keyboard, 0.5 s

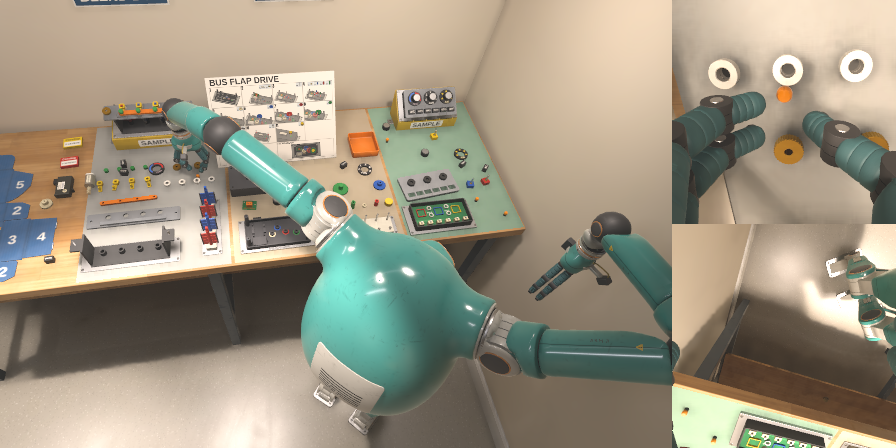R 640 972 506, 0 100 0, -83 0 -55, 126, tips 0 -75 146, 12 74 147, -12 74 147. L -377 1163 973, 7 100 -4, -100 7 -6, 22, tips 0 20 146, 12 -19 147, -12 -19 147. Base. Camera 1217, 7 83 55, 100 -8 0

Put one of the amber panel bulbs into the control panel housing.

L> d2 f18 s1
